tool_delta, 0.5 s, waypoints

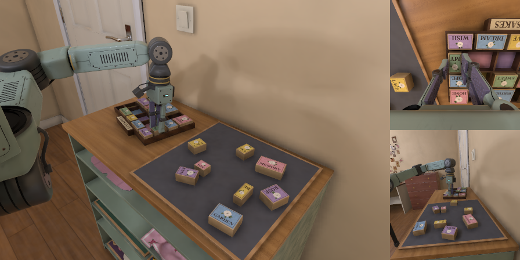R -123 446 736, -8 99 -6, -56 0 83, 27. Base. Camera 494, 0 53 84, 100 0 0

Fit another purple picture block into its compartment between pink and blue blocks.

R500500505499499500515 B500500500
